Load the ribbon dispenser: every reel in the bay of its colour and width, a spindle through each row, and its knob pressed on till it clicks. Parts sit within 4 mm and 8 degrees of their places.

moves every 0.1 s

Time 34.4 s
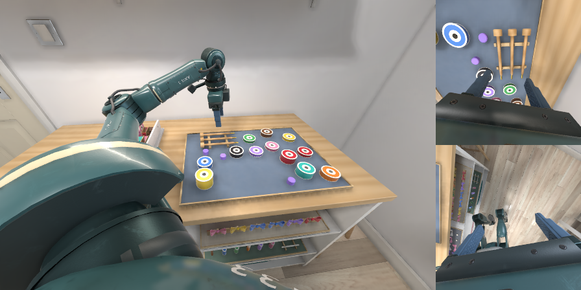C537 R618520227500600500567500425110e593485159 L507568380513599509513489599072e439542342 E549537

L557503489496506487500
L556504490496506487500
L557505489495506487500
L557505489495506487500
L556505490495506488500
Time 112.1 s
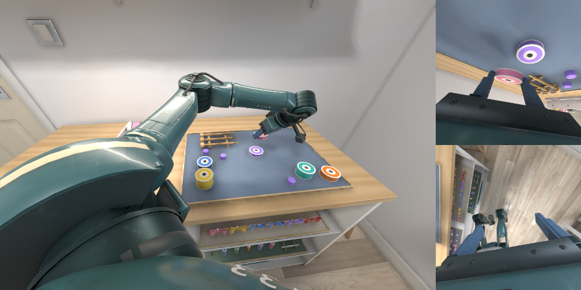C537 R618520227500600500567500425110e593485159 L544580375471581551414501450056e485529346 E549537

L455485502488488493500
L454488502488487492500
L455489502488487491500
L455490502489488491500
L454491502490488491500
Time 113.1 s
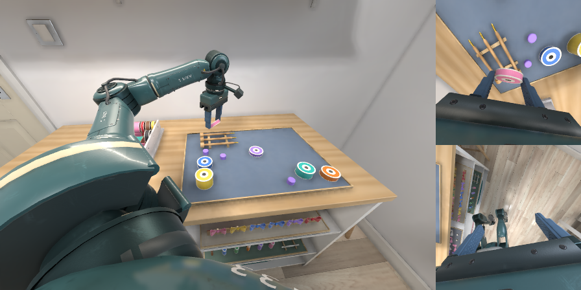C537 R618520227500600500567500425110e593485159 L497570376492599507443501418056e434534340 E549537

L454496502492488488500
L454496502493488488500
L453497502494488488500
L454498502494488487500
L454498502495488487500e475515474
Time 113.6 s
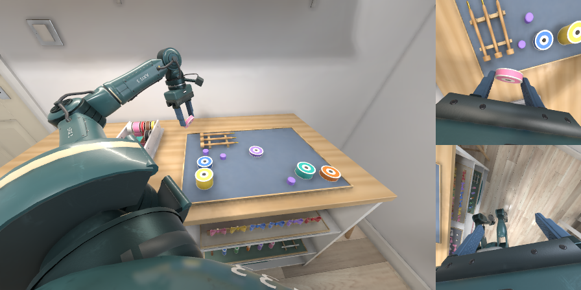C537 R618520227500600500567500425110e593485159 L469568377518598494466500406056e415540326 E549537

L454499502496488487500e478517475
L454500501496488487500
L454501501497488486500e481507475
L454501502498488486500e482501475
L454501502498488486500e484496476
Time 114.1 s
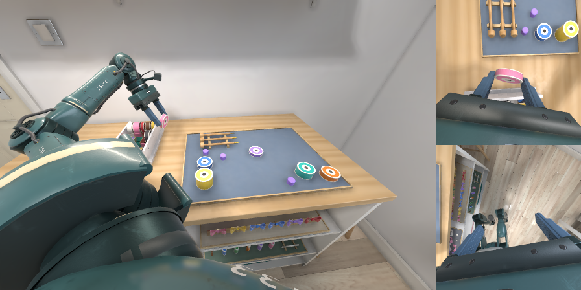C537 R618520227500600500567500425110e594485159 L445568378545589495488500401056e404546313 E549537

L454502502499488486500e487498479
L456504502500489487500e491503482
L460506502500489488500
L470508501500491490500
L480509501501494493500
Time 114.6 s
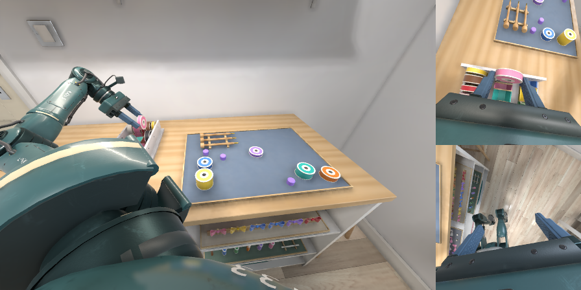C537 R618521227500600500567500425110e594485159 L423571379565576505508500400056e400548304 E549537

L490506501
L497502500500499499500
hold
hold
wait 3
L500504500
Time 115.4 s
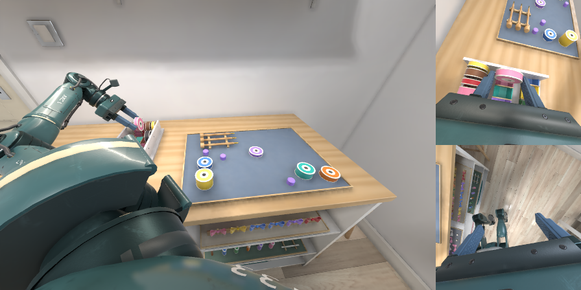C537 R618521227500600500567500425110e594485159 L420573379567574507511500401056e399549303 E549537

L500508500499499501500
L500513500
L500516500
L500518500
L500518500
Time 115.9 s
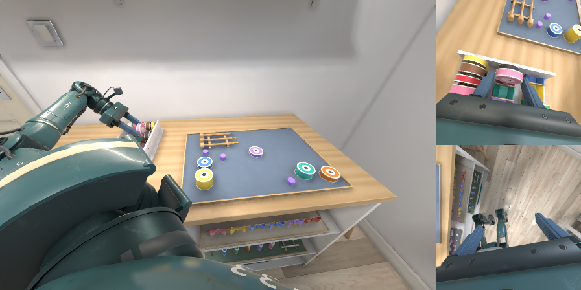C537 R618521227500600500567500425110e594485159 L420581379566574507512499401056e399550302 E549537

L500516500
L500513500e500506500
L499511500e501508499
L499510500e501506499
L500508500e500501499
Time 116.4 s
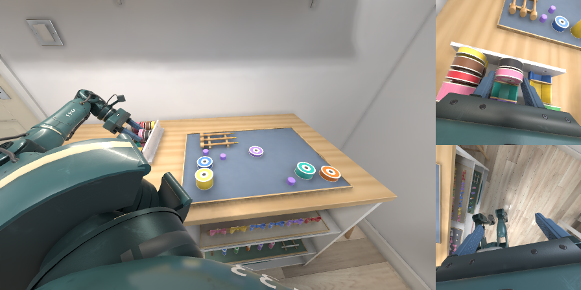C537 R618520227500600500567500425110e593485159 L420587379566574507512499401056e399553301 E549537

L500506500
L500504500
hold
hold
L500500500500500500516
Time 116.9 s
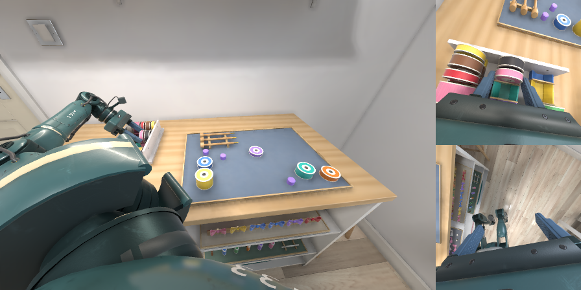C537 R618520227500600500567500425110e593485159 L420589379566574507512499401058e399553301 E549537

hold
hold
hold
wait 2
L500489500
L500479500500502501500
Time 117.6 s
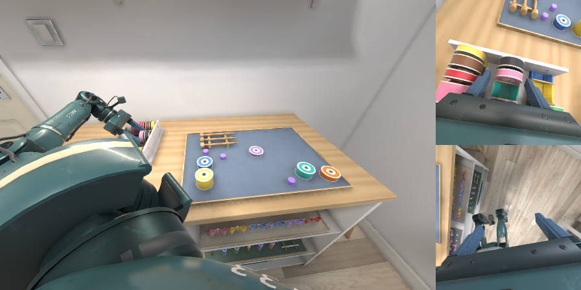C537 R618520227500600500567500425110e593485159 L420588379566574507512499401072e399552301 E549537

L503480499500507504500
L505486498500513506500
L508489497500516508500
L510490495500517508500
L511492494501517508500e503483509
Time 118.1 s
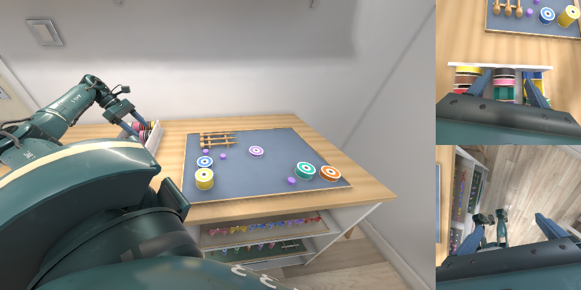C537 R618520227500600500567500425110e593485159 L423579378559581495492500400072e401546308 E549537

L512494494502517508500e502481506
Re500499499 L514495494502517508500e503482505
L514495494503517508500e503485505
L513497494503517508500e503486504
L513497493503517508500e502490502
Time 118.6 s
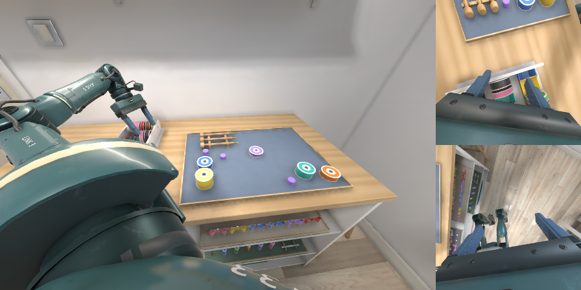C537 R618520227500600500567500425110e593485159 L430576374540590481458500409072e403536310 E549537

L514497493504517507500e502491502
L514497494505517507500e502490502
L513498493505516507500e501493501
L514498493505517506500
L513499494506517505500
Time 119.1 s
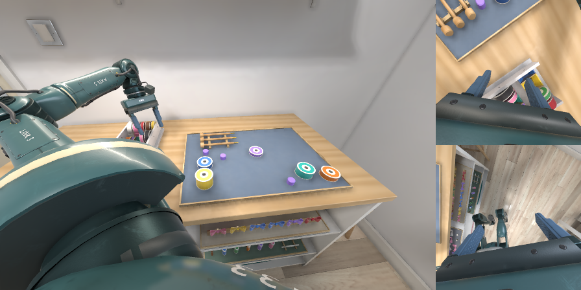C537 R618520227500600500567500425110e593485159 L437575370521596480432500427072e403533311 E549537

L513499494506517505500
L513499493506516505500
L514499493507517505500
L514499493507517504500
L513500494507516504500
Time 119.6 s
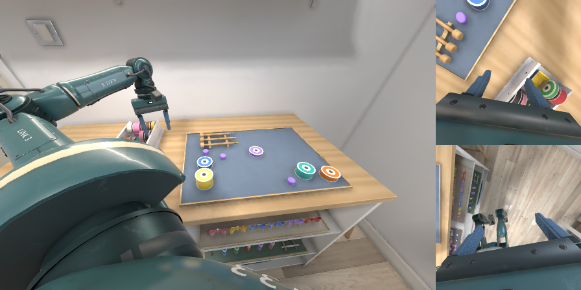C537 R618520227500600500567500425110e593485159 L444574367507599486414500450072e403532311 E549537

L513500494508517503500
L514500493508517502500
L514500493508517502500
L513500494508516502500e498504497
L513500494508516501500
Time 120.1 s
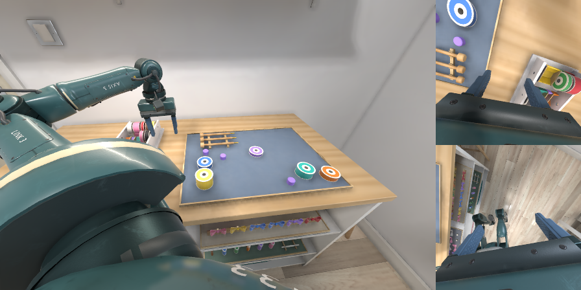C537 R618520227500600500567500425110e593485159 L452574363499600502402500483072e402532309 E549537

L513500493508517501500
L514501493508517500500
L514501494508517499500
L513501494508517499500
L513501493509517499500
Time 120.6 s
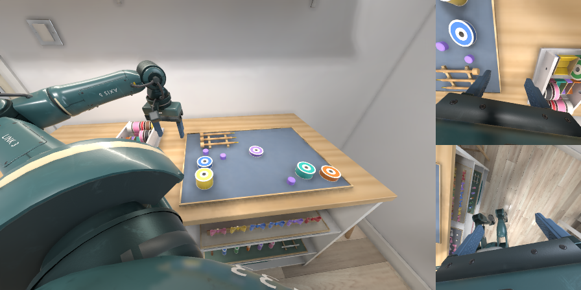C537 R618520227500600500567500425110e593485159 L460574360502599517401500514072e400532305 E549537

L514501493508517498500
L514501493508517497500
L513502494508516497500
L513502494507516496500e495506489
L513502494507517496500e495509489
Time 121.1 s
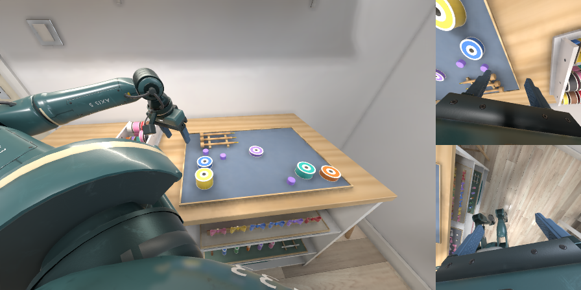C537 R618520227500600500567500425110e593485159 L466575357512595529409499542072e397534299 E549537

L513502494507517496500
L513502493507517495500
L514502493506517494500
L513502493506517494500
L513503494506517494500
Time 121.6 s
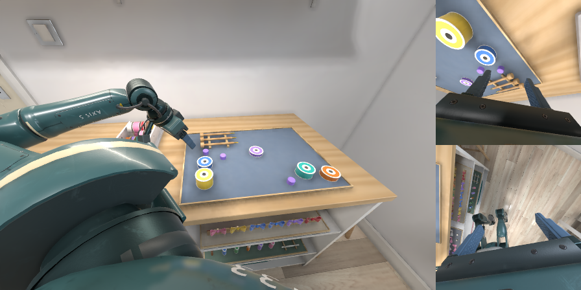C537 R618520227500600500567500425110e593485159 L474576353533588533429500571072e395537292 E549537

L513503494505516493500
L513503494505517493500
L513503494505517493500e498512492
L513504494504517493500e499513496
L513505494503517492500
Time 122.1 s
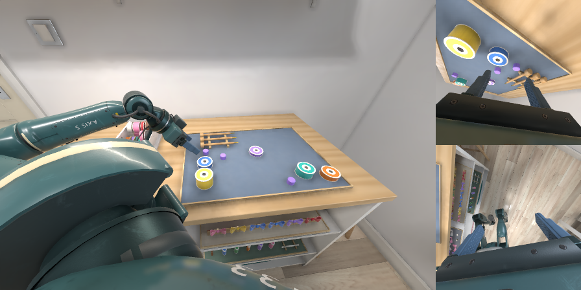C537 R618520227500600500567500425110e593485159 L482578350554580527455500589072e394542288 E549537

L512506494503517492500
L512506494503517492500
L511507495502516492500
L508508496501515493500
L505509497501513494500
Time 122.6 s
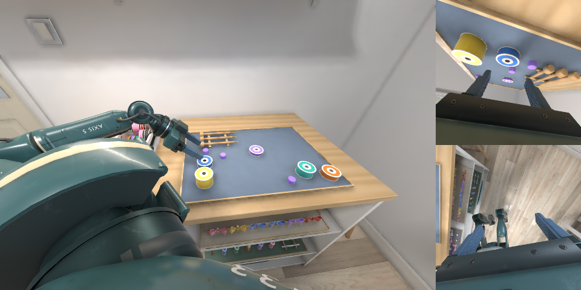C537 R618519227500600500567500425110e593484159 L488581347571570511484500599072e394547289 E549537

L503506498501508496500
hold
L500500500
hold
hold
L503507499
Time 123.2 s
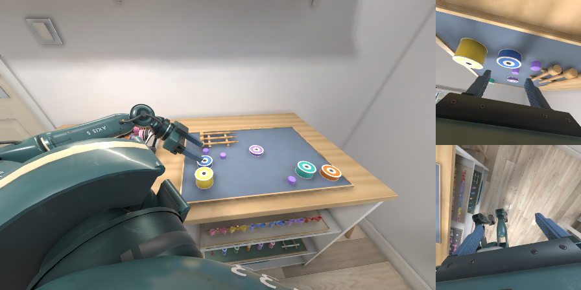C537 R618519227500600500567500425110e593484159 L488582346574567507491500600072e395549290 E549537

L506515497499499501500
L505520498
L502521499500500500500
L499517500
L499513500
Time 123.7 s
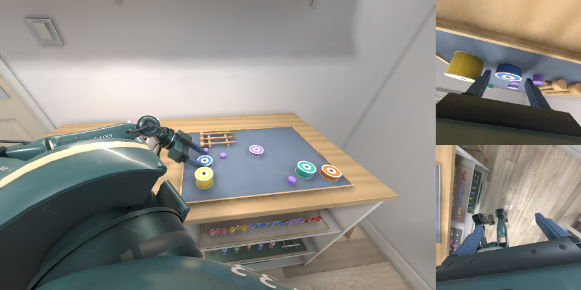C537 R618519227500600500567500425110e593484159 L490591345574567507491501600072e395548291 E549537

L500509500
L500505500
hold
hold
L500500500500500500460
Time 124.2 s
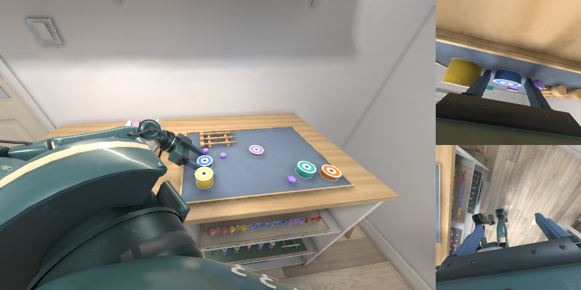C537 R618519227500600500567500425110e593484159 L490594346574567507491500600072e395548291 E549537

L500500500500500500460
L500500500500500500460
L500500500500500500460
L500500500500500500490
L500500500500500500490
L500500500500500500490
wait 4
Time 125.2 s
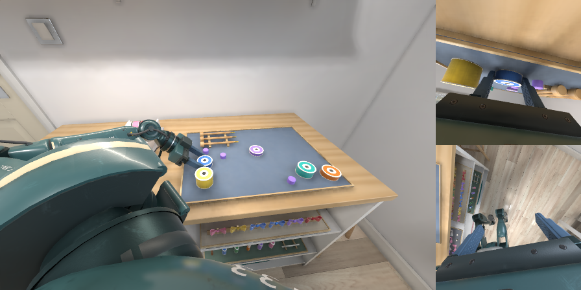C537 R618519227500600500567500425110e593484159 L490594346574567507491500600056e395548291 E549537

L499491500500498501500e499500497
L498483501500494503500e498496495
L497483500499489505500e498489495
L496486500498486507500e498487496
L495487501498484508500
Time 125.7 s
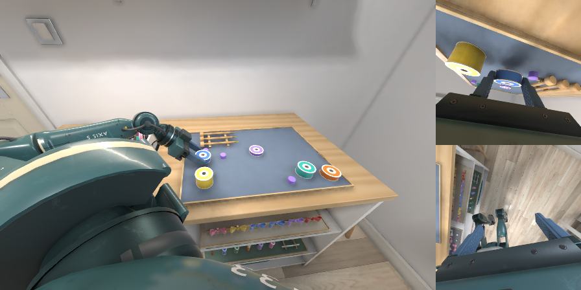C537 R618519227500600500567500425110e593485159 L488587346565574518473500596056e394545289 E549537

L495487501498483508500
L494488501497482508500
L492489501496482508500
L491490501495483507500
L491490502495483507500
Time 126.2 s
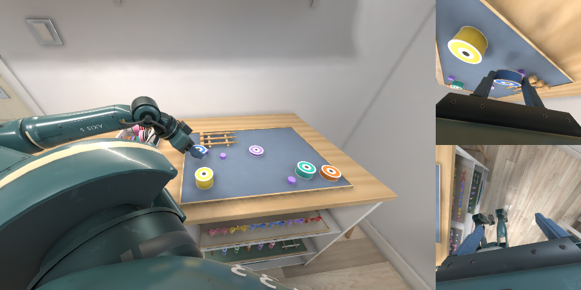C537 R618519227500600500567500425110e593485159 L484581346546584531444500583056e394538291 E549537

L491490502495482507500e504496513
L490491502494482507500
L490492502494483506500
L490492502494483506500
L489493502493482506500
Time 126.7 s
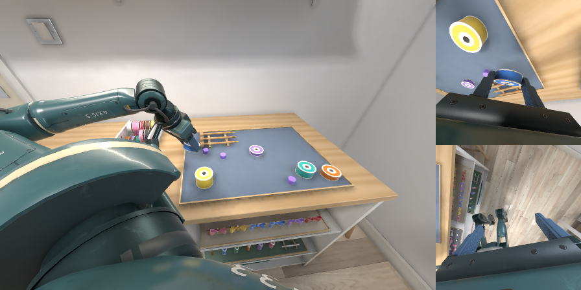C537 R618519227500600500567500425110e593484159 L479576348524591533420500560056e397534298 E549537

L488493502493483505500
L488493502492483504500
L488494503492482504500
L488495503492483504500e508499514
L488495503492483503500e507501512
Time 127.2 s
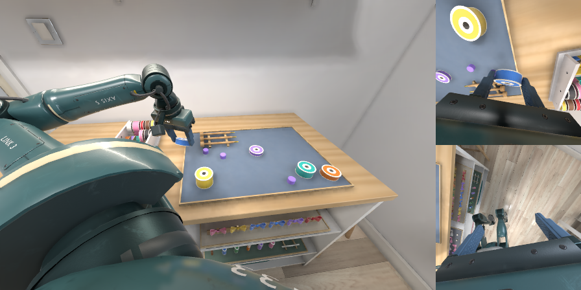C537 R618519227500600500567500425110e593484159 L472572349508597524405500531056e400533305 E549537

L488494502492483502500
L488495502492483502500
L487495503491483502500
L487496503491483501500
L487496503491482500500
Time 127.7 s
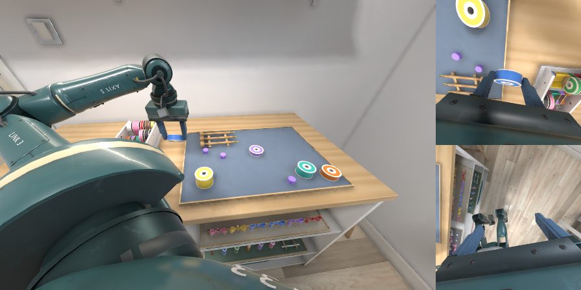C537 R618519227500600500567500425110e593484159 L465570350500600509400500498056e402532309 E549537

L487496503492482500500
L487497503492483500500
L487497503492483499500e499491496
L487497503492483498500e498489494
L487497503492483497500e498486492
